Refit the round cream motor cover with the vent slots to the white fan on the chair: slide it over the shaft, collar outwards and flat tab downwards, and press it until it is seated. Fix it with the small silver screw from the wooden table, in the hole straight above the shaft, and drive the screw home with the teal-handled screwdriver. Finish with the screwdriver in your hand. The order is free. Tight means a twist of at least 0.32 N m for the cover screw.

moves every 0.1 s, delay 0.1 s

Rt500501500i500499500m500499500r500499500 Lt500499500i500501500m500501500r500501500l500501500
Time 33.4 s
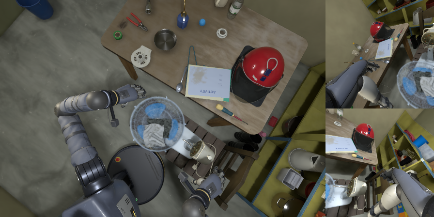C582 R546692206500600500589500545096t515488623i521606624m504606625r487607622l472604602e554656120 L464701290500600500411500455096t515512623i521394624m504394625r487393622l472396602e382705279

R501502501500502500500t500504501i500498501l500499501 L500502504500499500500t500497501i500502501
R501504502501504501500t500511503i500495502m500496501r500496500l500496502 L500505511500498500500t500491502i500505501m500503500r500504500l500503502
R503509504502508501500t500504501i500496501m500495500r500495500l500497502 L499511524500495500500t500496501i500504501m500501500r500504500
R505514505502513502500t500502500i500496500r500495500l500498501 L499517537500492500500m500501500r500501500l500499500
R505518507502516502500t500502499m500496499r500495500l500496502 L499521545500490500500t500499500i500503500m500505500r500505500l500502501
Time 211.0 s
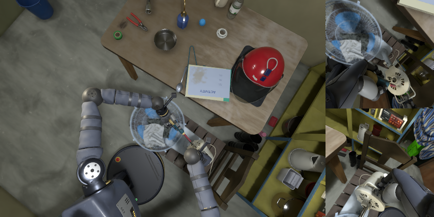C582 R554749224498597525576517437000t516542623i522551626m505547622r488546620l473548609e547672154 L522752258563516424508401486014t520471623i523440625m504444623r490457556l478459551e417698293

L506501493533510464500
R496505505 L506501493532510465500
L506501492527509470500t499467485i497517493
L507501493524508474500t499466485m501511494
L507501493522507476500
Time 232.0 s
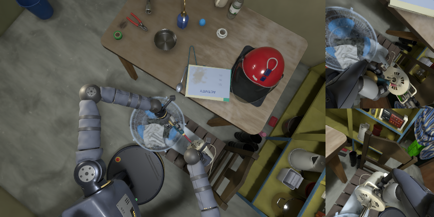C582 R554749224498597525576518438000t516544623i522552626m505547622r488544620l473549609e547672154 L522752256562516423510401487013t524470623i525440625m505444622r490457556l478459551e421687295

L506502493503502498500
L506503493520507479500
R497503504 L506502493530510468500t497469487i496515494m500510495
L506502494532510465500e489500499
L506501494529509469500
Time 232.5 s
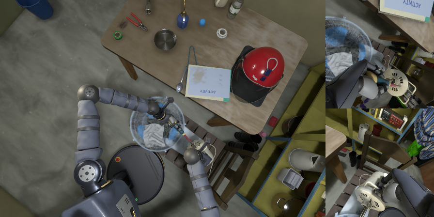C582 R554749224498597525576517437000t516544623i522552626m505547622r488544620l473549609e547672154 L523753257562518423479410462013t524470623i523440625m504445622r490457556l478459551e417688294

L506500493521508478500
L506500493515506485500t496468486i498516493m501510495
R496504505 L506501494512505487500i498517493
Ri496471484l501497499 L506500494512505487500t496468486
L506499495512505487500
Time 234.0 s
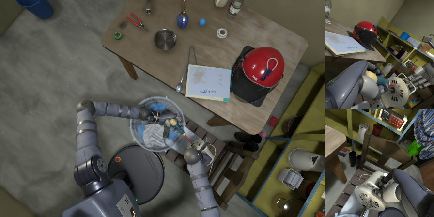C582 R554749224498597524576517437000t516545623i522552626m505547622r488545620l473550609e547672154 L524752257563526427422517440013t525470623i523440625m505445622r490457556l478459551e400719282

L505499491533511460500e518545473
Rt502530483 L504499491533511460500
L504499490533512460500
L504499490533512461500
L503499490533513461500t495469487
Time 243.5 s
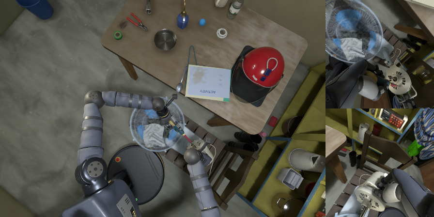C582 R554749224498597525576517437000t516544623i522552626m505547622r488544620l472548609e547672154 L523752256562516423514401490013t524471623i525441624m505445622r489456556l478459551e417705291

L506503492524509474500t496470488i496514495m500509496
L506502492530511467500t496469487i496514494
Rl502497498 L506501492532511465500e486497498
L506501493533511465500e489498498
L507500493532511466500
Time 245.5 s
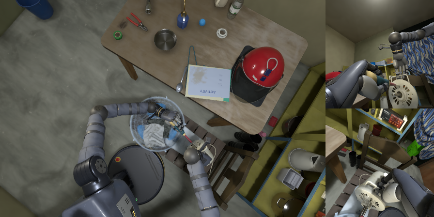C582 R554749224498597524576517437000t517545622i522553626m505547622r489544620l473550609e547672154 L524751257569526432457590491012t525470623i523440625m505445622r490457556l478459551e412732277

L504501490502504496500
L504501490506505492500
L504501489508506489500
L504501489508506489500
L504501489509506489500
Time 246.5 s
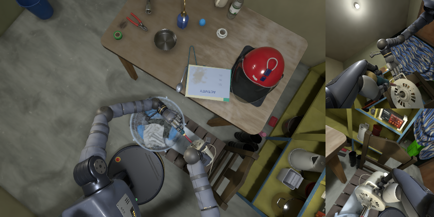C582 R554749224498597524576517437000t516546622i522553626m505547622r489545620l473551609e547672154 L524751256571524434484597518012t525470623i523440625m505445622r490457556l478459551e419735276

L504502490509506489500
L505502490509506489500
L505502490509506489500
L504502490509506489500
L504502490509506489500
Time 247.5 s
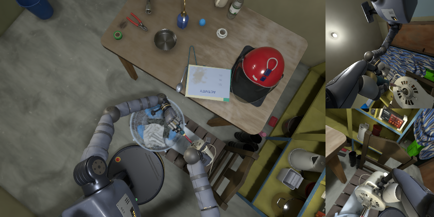C582 R554749224498597524576517437000t516546622i522553626m505547622r489545620l474551610e547672154 L524751256572520434522584549012t525470623i523441625m505446622r490457556l478459551e429735276

Lt494473490m501507496
Li498513495
L505503491
L505503491503504497500
L505503490505505494500
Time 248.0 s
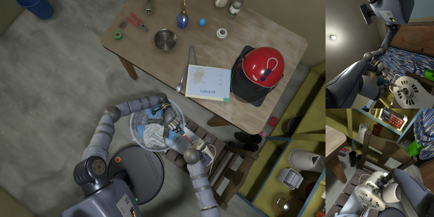C582 R554749224498597524576517437000t516545622i522553626m505547622r489545620l473551610e547672154 L524751256572520434523583550013t526471623i523441625m506445622r490457556l478459551e429735276

L505503490507505493500
L505503490508505492500
L505502490508506492500
L505503490508506492500
L505503490508505492500
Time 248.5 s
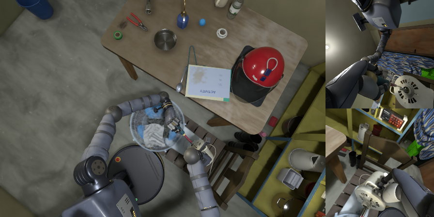C582 R554749224498597524576517437000t516545622i522553626m505547622r489545620l473551610e547672154 L524750256572518433535573558012t526470623i523441625m506446622r490457556l478459551e432734276

Rl501495498 L505503490508505492500
L505503491506505494500
hold
hold
L506503491505504495500
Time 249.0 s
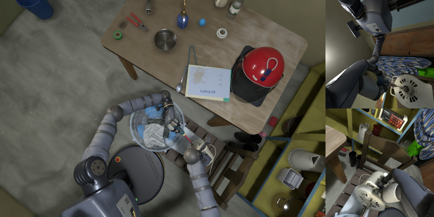C582 R554749224498597524576517438000t516545622i522553626m505547622r489545620l473550610e547672154 L524750256572518433544564563013t525471623i523441625m506445622r490456556l478459551e434733277

R495503505 L506503490510505490500
L506503490512506488500t494472489
L506503490512506488500
L507503490512506488500
L507503490512506488500
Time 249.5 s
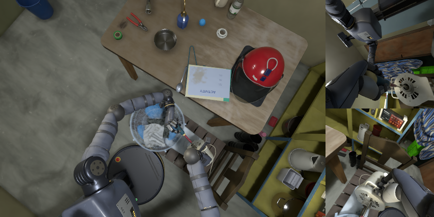C582 R554749224498597524576517437000t516546622i522553626m505547622r489545620l473550610e547672154 L523750255571516432559539571013t525471623i523441625m506445622r490456556l478459551e436731278

L506503490512506488500
Rt505534478r500499499l500497499 L506503490512506488500
L507504490511506488500
L507504490511506488500
L506503490512506488500
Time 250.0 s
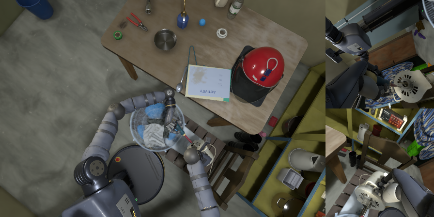C582 R554749224498597524576517437000t517546622i522553627m505547622r488545620l472551610e547672154 L523751255570515430569512572013t525471623i523441625m506445622r490456556l478459551e437729279

R495503506 L506503491512506488500
L507503491512506488500
L507503490512506488500
L507503490512506488500
L507503490511505488500
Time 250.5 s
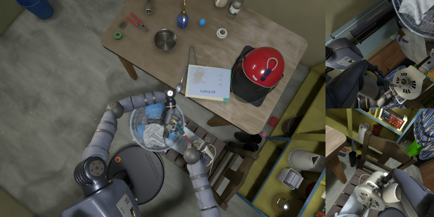C582 R554749224498597524576517437000t517546622i522554627m505547622r488545620l472551610e547673154 L523751255569514429572478565013t526471623i523441625m506445622r490456556l478459551e435727281

L506503491507504493500
hold
L507503491
hold
L507503490502503499500
L507503490504503497500
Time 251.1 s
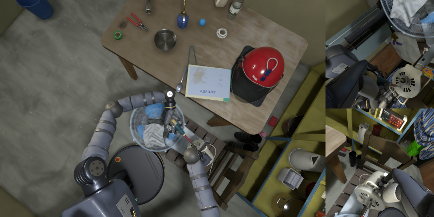C582 R554749224498597524576517437000t517546622i522554627m505547622r488545620l472551610e547673154 L523751255568514428572469563012t526471623i523441625m506445622r490457556l478459551e434726282

L507503490506504494500
L507504491508504493500
L507504491508504493500
L507503491505504495500
L507503491
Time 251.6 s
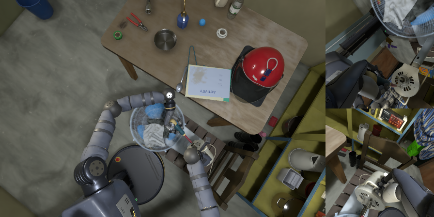C582 R554749224498597524576517437000t517546622i522554627m505547622r488545620l472551610e547673154 L523751255568513428569456557012t527471623i523441625m506446622r490457556l478459551e433726283

hold
hold
R496503505 L506503492500501502500
R497503504 L505502493499501503500
R498503503 L504502494
R500504501 L502502496500502501500
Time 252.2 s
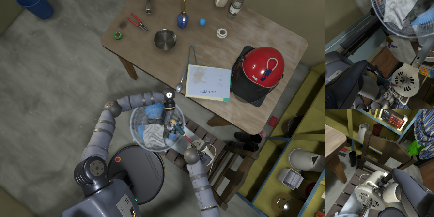C582 R554749224498597524576517438000t517546622i522553627m505547622r488545620l473551610e547673154 L523751255568513428570458558012t527471623i523441625m506446622r490457556l478459551e433726283

L501501498
R501504500 L499500500
R501502500 L495499504
R501501500 L490497510
R501499500i496474487l500498499 L485495517t494473490
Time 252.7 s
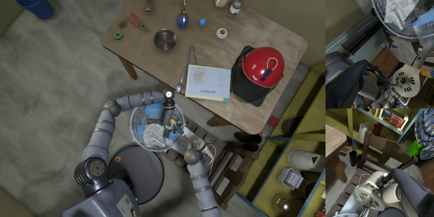C582 R554749224497597525576518438000t517545622i522552626m505547622r488545619l473549609e547672153 L521751256567514427571458557013t526470623i523440625m506445623r490456556l478459551e432725283

R501498500t503527485i497480491m500497498r500499500l500499499 L481493522
Rt501510496i499493497m500499499r500499500l500499500 L479493523
Rt500499500i500501500m500501500r500501500l500501500 L480493522
Rt500498500i500502500m500502500r500502500l500502500 L483495519
Rt500497500i500503500m500503500r500503499l500502500 L487496514
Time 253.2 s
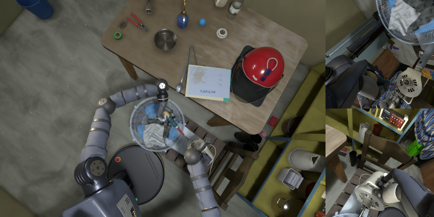C582 R554749224497597525576518438000t517543623i522554626m505548622r488546620l473551610e547672153 L511747267566514427571458556013t526470623i524440625m506445623r490456556l478459551e426721286

Rt500496500i500503500m500505500r500504499l500502500 L493498508
Rt499487501i500516500m500515502r500517501l499518500 L498499502
Rt498486501i500516498m499522502r500524502l499516500
R500500500t498488501i499515498m499516502r500516501l500512500
Ri499504499m499507502r500508501l500506499
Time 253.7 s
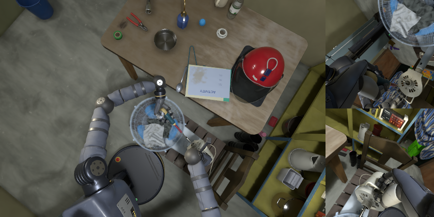C582 R554749224497597525576518438022t516530624i522568625m505566624r488566621l472567610e547672153 L509746270566514427571458556013t526470623i524440625m506445623r490456556l478459551e424719286

Ri499499500m499500501
Ri500497501 L499500499
R498500499t500499500m500499500l500501500
Ri500499500 L499499500
Ri500499500 L499499500
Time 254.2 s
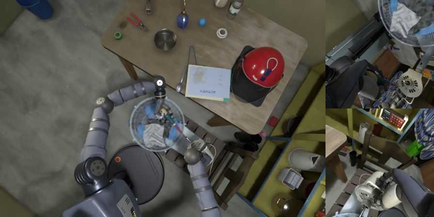C582 R554749224497597525576518438028t515526624i521569625m504568625r488569622l472571609e547672153 L508746270566514427571458556013t526470623i524440625m506445623r490456556l478459551e424719286

R500500500 Lt495474490m499509495
hold
R500496499
R501488496
R498477492t500498500i500502500m500502500r500501500l500502500
R493467488 Lt496473490i498514494
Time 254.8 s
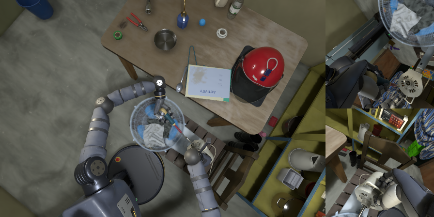C582 R554747223497597525576518438027t515526624i521568625m504568625r488569622l472571609e547671152 L508746270566514426571458556012t526470623i523440625m505445622r490456556l478459551e423719287

R485463484t500494500i500506500m500506500r500506500l500506500
R476467480
R475475481t500494500i500506500m500506500r500506500l500506500
R480482486 Lt496473489i497515494m500509495
R488490491
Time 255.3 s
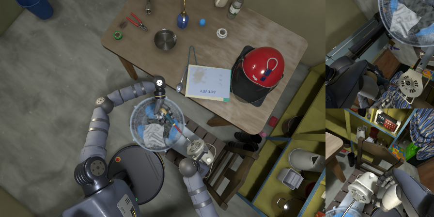C582 R544729214498597525576518438042t515519624i521576625m504575625r488576622l472578609e549659144 L508746270566514426571458556012t526470623i524440625m505445622r490456556l478459551e423719287

R495496496
hold
hold
hold
hold
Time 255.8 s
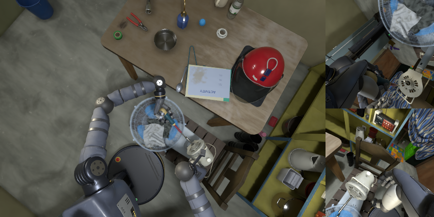C582 R542727213497597525576518438044t515517624i521577625m504577625r488577622l473579609e549658144 L508746270566514427571458556012t526470623i524440625m505445622r490456556l478459551e423719287

hold
hold
hold
Lt497472489i496516493
hold
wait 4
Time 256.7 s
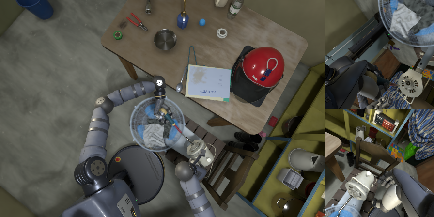C582 R542728213497597525576518438044t515517624i521577625m504577625r488577622l473579609e549658144 L508746270566514427571458556012t527469623i522440625m505445622r490456556l478459551e423719287

hold
hold
hold
hold
hold
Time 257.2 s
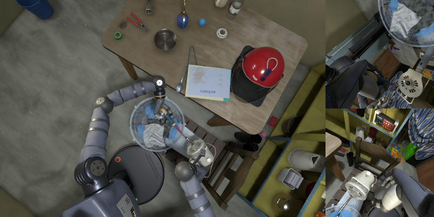C582 R542728213497597525576518438044t515517624i521577625m504577625r488577622l473579609e549658144 L508746270566514427571458556012t527469623i522440625m505445622r490456556l478459551e423719287

hold
hold
hold
hold
hold
hold
hold
hold
hold
hold
Lt496473490
hold
hold
hold
hold
hold
hold
hold
hold
hold
hold
hold
hold
hold
hold
hold
hold
Lt495473489
hold
hold
hold
hold
hold
hold
hold
hold
hold
hold
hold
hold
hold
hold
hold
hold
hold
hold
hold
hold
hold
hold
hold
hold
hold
Lt494473490i499516494m500510495
hold
hold
hold
hold
hold
hold
hold
hold
hold
hold
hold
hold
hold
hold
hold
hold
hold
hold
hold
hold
Lt495473489i497516493m500510494
hold
hold
hold
hold
hold
hold
hold
hold
hold
hold
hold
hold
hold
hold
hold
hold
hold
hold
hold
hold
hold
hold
Lt496473489i497517493
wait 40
done
